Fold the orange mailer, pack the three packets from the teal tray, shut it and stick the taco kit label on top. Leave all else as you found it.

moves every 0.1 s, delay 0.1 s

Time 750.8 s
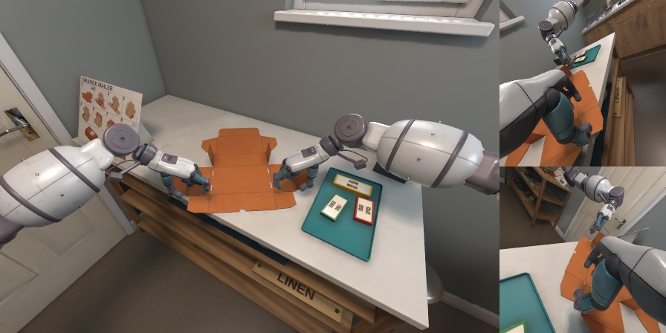C542 R534631368483599500402483494037t523518643i523598645m508554593e644569292 L453632361517599502402517493038t523482643i522401645m508446593e356595271 E498542

R500513500 L500513501
hold
hold
hold
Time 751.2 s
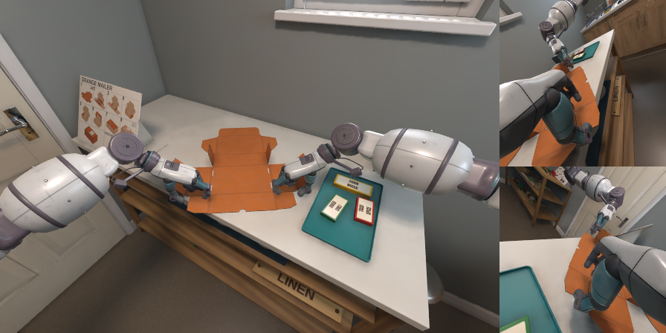C542 R534637367483598499402483494037t523518643i523598645m508554593e643572292 L453638361517598501402518493038t523482643i522401645m508446593e357598270 E498542

hold
hold
R500499500 L500499499
R500498499
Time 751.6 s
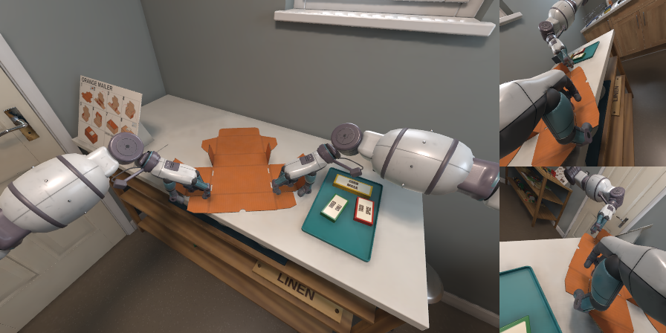C542 R534637367483598499402483494037t523518643i523598645m508554593e643572292 L453638361517598501402517493038t523482643i522401645m508446593e357598270 E498542

hold
hold
hold
R500510500 L502509501
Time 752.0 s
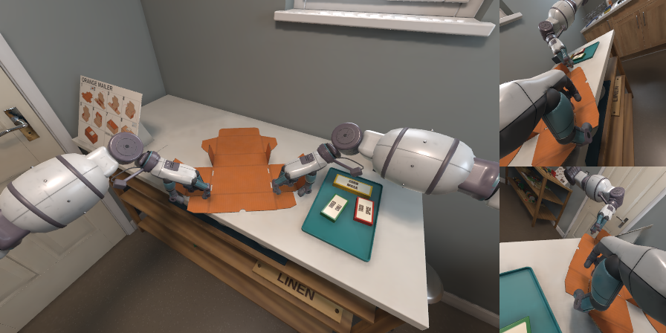C542 R534636367483598499402483494037t523518643i523598645m508554593e643572292 L453637361517598501402517493038t523482643i522401645m508446593e357598270 E498542

R499518499 L504518501500501500500
R498519499 L504519501
R498512500 L503511502
R497506500 L503506501
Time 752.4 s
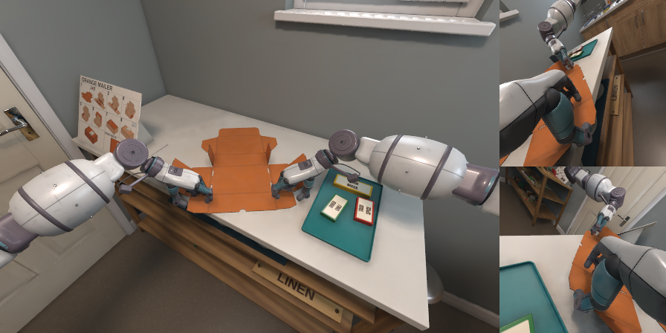C542 R534643367483598499402483494037t523518643i523598645m508554593e642575292 L454644361517598501402517494038t523482643i522401645m508446593e358600270 E498542

R496503500 L504503499
R494502499 L505501500
R494501499t500499500 L506499501
R495497500e499496503 L505496501
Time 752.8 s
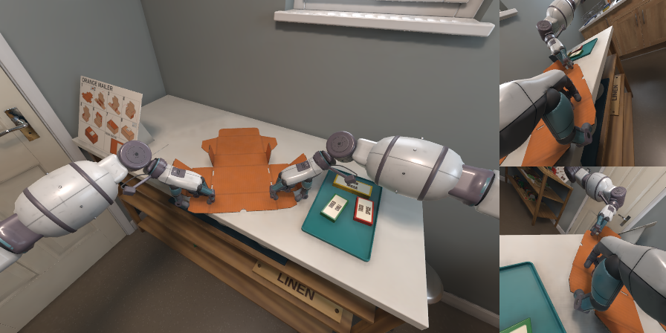C542 R532643367483599499402483494038t522518643i523598645m508554593e641576293 L456645362517599501402517494039t523483643i522401645m508446593e359601270 E498542

R495493500500500500500 L504492501500500500500
R494487500500500497500 L505487501500500503500t499498499
R491483499500500493500t500503499 L508483500500500507500
R487481499501500490500t500504499 L513481500500500510500t499496499
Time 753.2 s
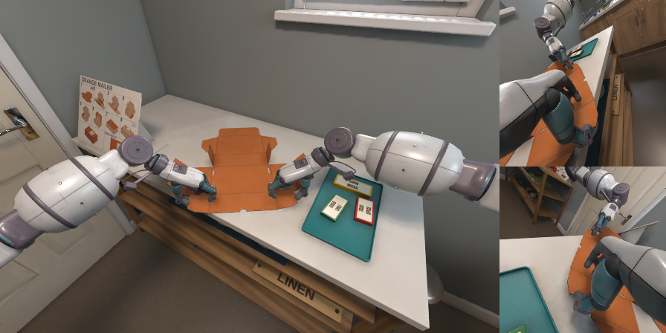C542 R531639367487599499401487494041t523515644i523598645m508554593e641573294 L457641361513599501401513494041t523485644i522401645m508446593e360600272 E498542

R482481499501500490500 L517480501499500510500t499496498
R477480499500499496500t500506498 L522480502499500504500t499495498
R474482498499499503500t499506498e492496510 L525482502500500497500t499495498
R474485497499500513500t499507497e498507501 L526485501501500487500t499495498
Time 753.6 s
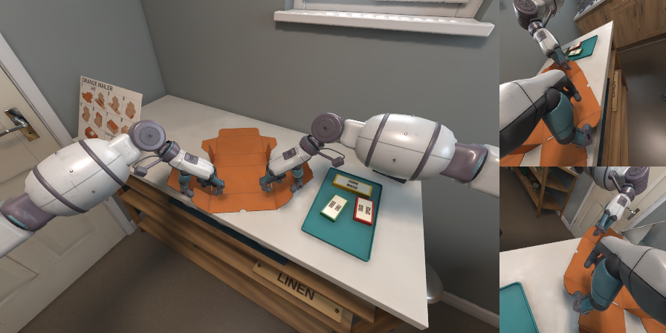C542 R524631367497600500400497494041t523514644i523598645m508554593e637567301 L464632362503600500400503494040t522484643i522401645m508446593e363596281 E498542

R474489498498500521500t499507498 L524489502501501479500t500495499e503517490
R478493500498500527500 L520493502501501473500e503525482
R482496500498500530500 L518496502501500470500t501500501
R486500499498500529500 L516500501502500472500
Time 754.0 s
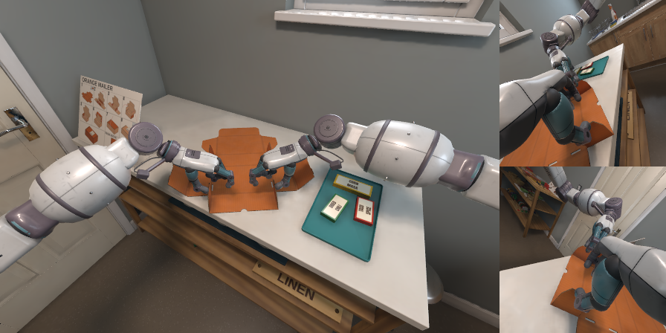C542 R513625366467595498406467494034t522521642i523598645m508554593e637573298 L475626362534594502406534495035t522479642i522401645m508446593e365601278 E498542

R488504500499500525500t500499500 L513504501502500476500t501501501
R489515499500500516500 L511514501501500484500t500501500
R491524500500501508500t500499501e492523494 L508524501500499492500
R494525500500501502500t501499501 L505525501500499498500t500502500
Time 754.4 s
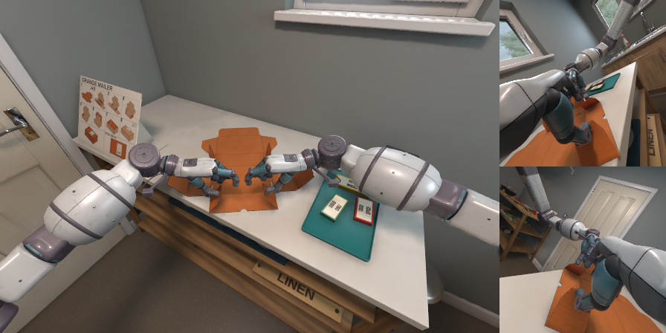C542 R507628365441581496419441494035t522520642i523598645m508554593e635590292 L481629363559581504420559495036t522480643i522401645m508446593e370616270 E498542

R498522500500500499500t501498501 L501522500500500501500
R499516499500500498500 L501516500500500502500
R501510500500500497500t500497501 L500511500500500503500t501502501
R505497500500500496500 L495498499500500505500
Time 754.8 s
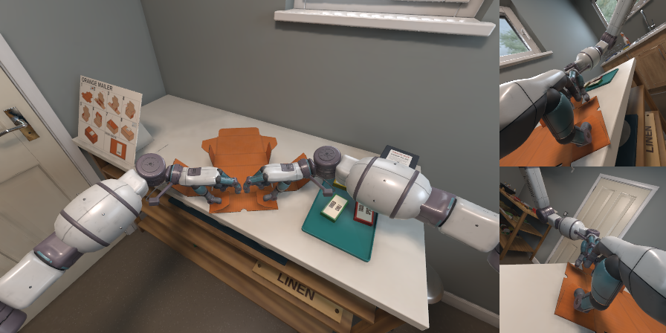C542 R506637365442582497419442495036t522520643i523598645m508554593e633595291 L482638363558581504419558495037t522481642i522401645m508446593e373620268 E498542

R509484501500500494500 L490485498500500506500e485482505
R514473501501500492500t500498500e513469505 L485473498500500508500t500502501
R518468500501500490500 L481467498499500510500
R521468502501500489500 L479468501499500511500t499500500
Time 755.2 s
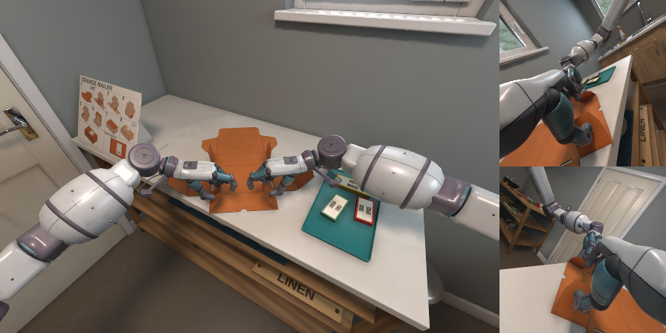C542 R511629365451587498413451494038t522517643i523598645m508554593e637587292 L477630362549587504413549495039t523483644i522401645m508446593e368613270 E498542

R521475503500500488500t500501500 L480475505499500511500
R522479504500500488500 L479479511499500512500
R523481506500500487500 L476481516499500513500
R525484507500500486500e504471506 L473483521498500514500
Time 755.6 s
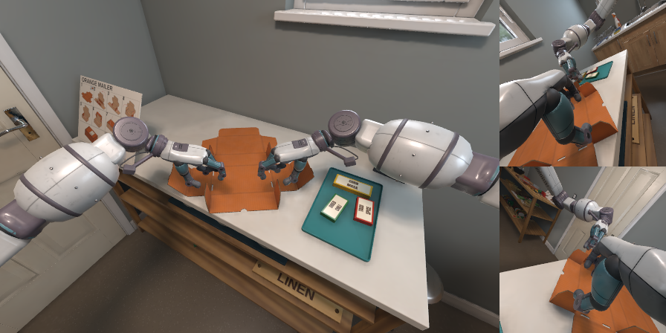C542 R521618367467594499406467495037t523518643i523598645m508554593e641574294 L467620365533594503406533494038t522482644i522401645m508446593e363601275 E498542

R523486506501499486500 L474486522499500514500
R515491504501500491500 L484492514499500509500
R505497502500500496500 L494497505500500504500
hold
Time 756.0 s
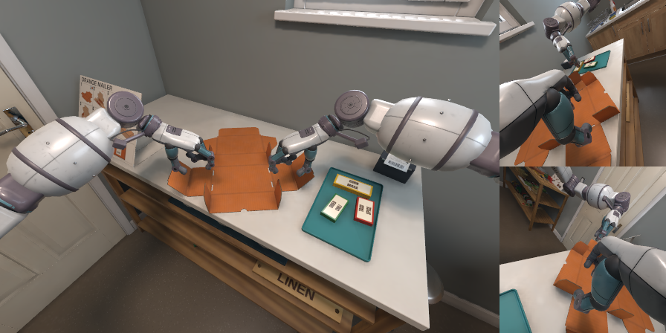C542 R530614369483598499402483494037t523518643i523598645m508554593e643564295 L457615372518598501402518494038t522482644i522401645m508446593e363592283 E498542

hold
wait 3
R500500499
hold
hold
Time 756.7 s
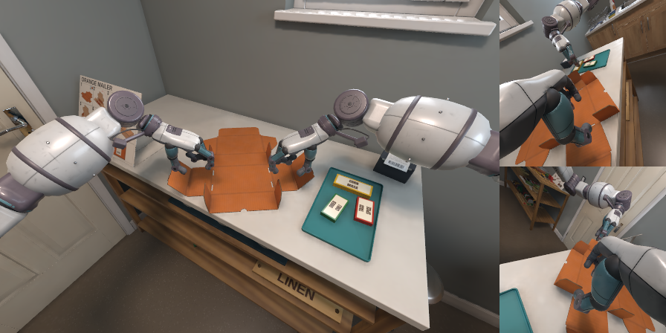C542 R530614369483599499402483494037t523518643i523598645m508554593e643563295 L457615372517598501402517494038t522482644i522401645m508446593e363591283 E498542

hold
Li500499501
Lt501506505i499492506
Lt501517509i499480509
Lt500525509i500476507
Lt493523504i500480502
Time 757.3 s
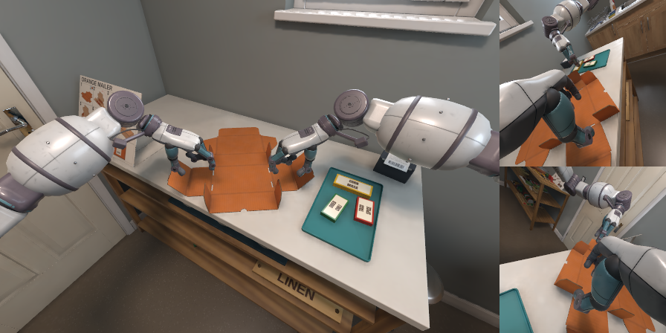C542 R530613369483599499402483494037t523518643i523598645m508554593e643563295 L457615372517598501402517494057t523493651i521387653m508446593e363591283 E498542

Lt500514500
Lt500507498i500495499
hold
hold
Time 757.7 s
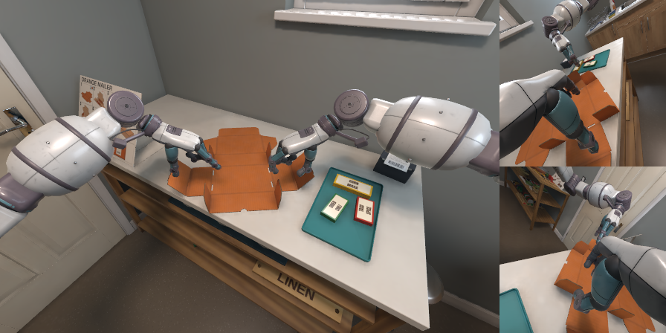C542 R530614369483599499402483494037t523518643i523598645m508554593e643563295 L457615372517598501402517494083t521512652i521371653m508446593e363591283 E498542

Rt500499500i500502501 Lt500501500
Rt501494505i499509506
Rt501483509i498520509
Rt496476509i499524507
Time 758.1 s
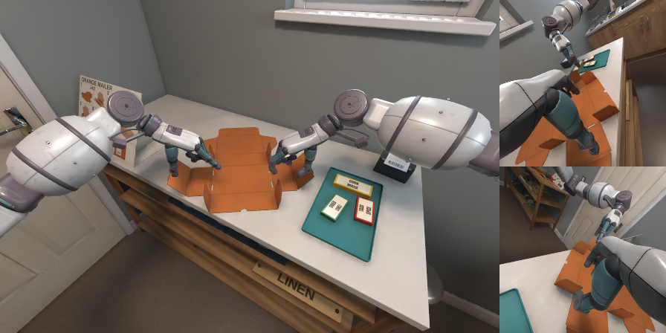C542 R530614369483599499402483494044t523514646i522604649m508554593e643563295 L457615372517598501402517494086t521514652i521370653m508446593e363591283 E498542

Rt493476504i500520502
Rt499486501
Rt502492498i501505499
hold
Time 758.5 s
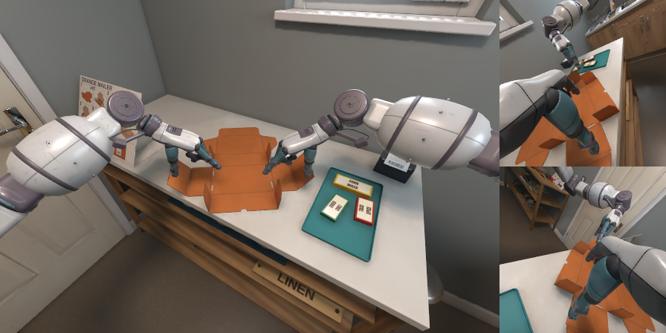C542 R530614369483599499402483494082t519489652i521628653m508554593e643563295 L457615372517598501402517494085t521514652i521370653m508446593e363591283 E498542

Rt501498499
R498500500t500506501i500491502 L501500505t500498501i500502501
R494500500t500510502i500488502 L502500525t500495502i500505502e514495518
R490500500t500513502i500486502 L503500545500500501500t500492501i500508502
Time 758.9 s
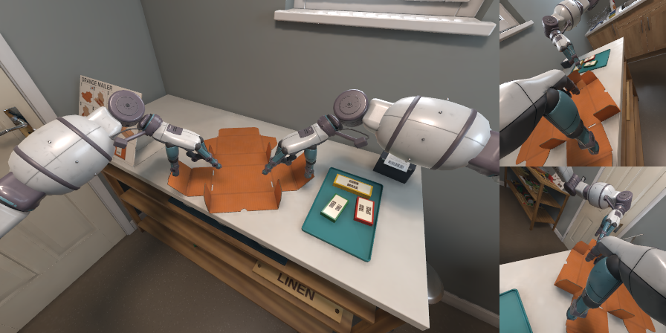C542 R529613369483599499402483494079t521489652i522625654m508554593e642564296 L457615374517598501402517494084t522513652i521371653m508446593e363592284 E498542

R486501500t500512500i500488500 L504499553500499502500t500490501i500510501
R483502499t500512500i500489500 L504501551t500488500i500510500
R479500498t500510500i500489500 L503499548500500502500i500508499
R472499497502500499500t500510500i500489500 L502499543i500507499
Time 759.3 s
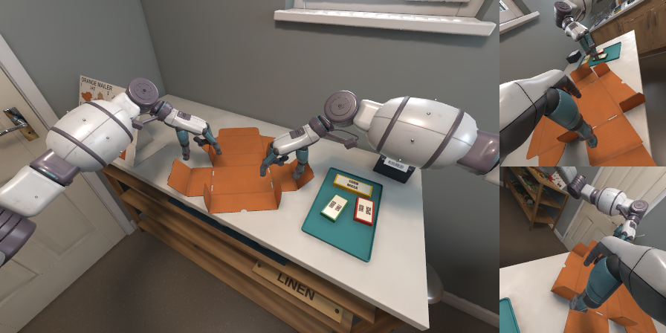C542 R523614368483599499402483494056t521505653i522609655m508554593e640564298 L459615396516599500401516493064t522500655i522385655m508446593e376589298 E498542

R461499495505500497500t500511500i500489500e483495518 L502499539501499502500t500498498i500508500e527485526
R451499494507500495500t500510500i500489500e477491524 L502499535t500495500i500510500
R441499492510500494500t500510500i500489500e469489529 L501498531t500492500i500511500
R435500491512500492500t500510500i501490500e462487533 L501500526501500501500t500490500i500511500
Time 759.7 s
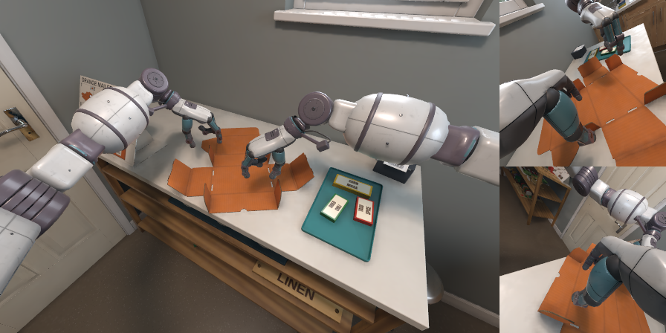C542 R505614367489599506401490493037t521517653i522595655m508554593e632563306 L460615413514599500401514493054t522495653i522396655m508446593e389583310 E498542

R434499490513500491500t500510500i500495500e454484536 L501500520t500489500i500511500
R435499490513500491500t500499500i500499500e449485535 L501500514t500489500i501511500
R441499491512500492500t501504499i501492499m500500498e449487530 L500500508501499501500t500489500i501506500
R449498492511500494500t500499500i500498500m500501500e453488524 L500500503t500490500i501505500
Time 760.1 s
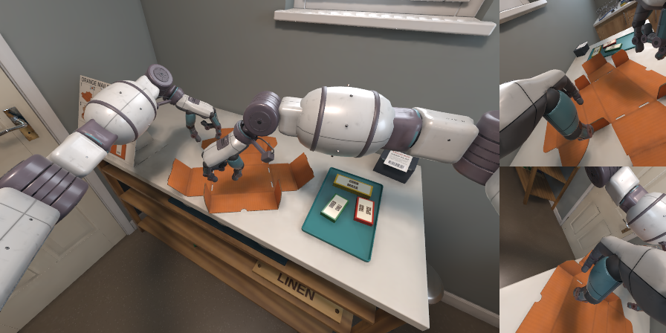C542 R477614363502597524400504492027t521524653i522589655m509554593e612556321 L460615421514599500401514493034t522482653i522409655m508446593e398579316 E498542

R463499494509500495500t500505500 L501504500t500490500i500504500
R478501496506500497500t499504500m500500501 L501507500t500499500i500505500m500500499
R490506498t500505499i500495499m500500499 L501509500t500492498i501514497m500500497
R498511500501499500500t501511498i502488497m500500496 L501510500t500499500i500501500m500499500
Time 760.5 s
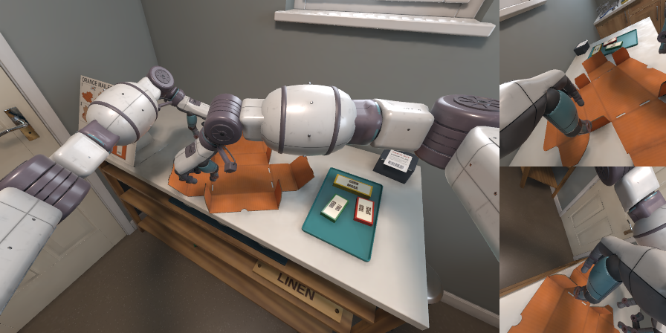C542 R463614362509593535401512493022t521528653i522586655m509554593e596553330 L460617421513599501401513493023t522474653i523414655m509446593e399579317 E498542

R501516500t500500501i500499500m500500501 L501512500t500499500i500499500m500500501
R500517500500500500500i499505501m500500502 L500511501t500494500i500502500m500500499
R500511500t499496501m500500502 L499507500t500499500i499497500m500500501
hold
